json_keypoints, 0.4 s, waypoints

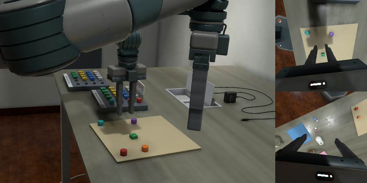R 674 -342 282, 0 0 -100, 29 96 0, 128. L 556 167 82, -1 0 -100, 92 39 0, 34. Base. Camera 491 -1001 534, 9 95 -31, 100 -7 5
{"right": {"points": [673.8, -342.2, 402.4, 652.6, -412.8, 282.3, 694.9, -271.0, 282.6]}, "left": {"points": [556.9, 166.0, 202.0, 581.1, 177.2, 81.9, 531.5, 155.9, 82.1]}, "base": [0.0, 0.0, 0.000]}

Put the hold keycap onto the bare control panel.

{"right": {"points": [673.6, -342.6, 402.5, 652.4, -413.3, 282.4, 694.7, -271.5, 282.6]}, "left": {"points": [581.6, 97.0, 173.9, 606.8, 108.4, 54.1, 557.6, 86.2, 53.7]}}
